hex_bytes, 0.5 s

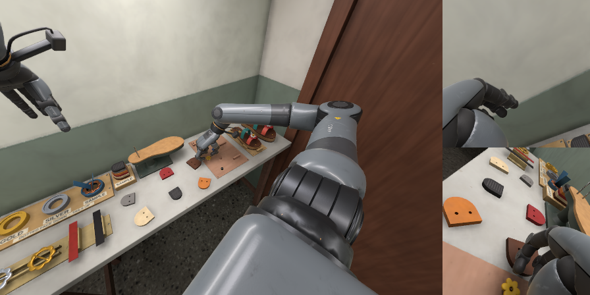R -63 521 476, 1 100 0, -92 1 -40, 15, tips 17 24 107, 26 68 109, 6 44 75, -13 40 67. L -393 199 310, 0 100 0, 77 0 -64, 96, tips 17 13 122, 29 -106 123, 6 -107 125, -18 -107 121. Camera 538, 0 69 72, 100 0 0

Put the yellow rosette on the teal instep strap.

7FB80183F800800800DCF7FF81B80D8057E17FF800800800800800800800800800800800800000800800800800800800800800800800800800
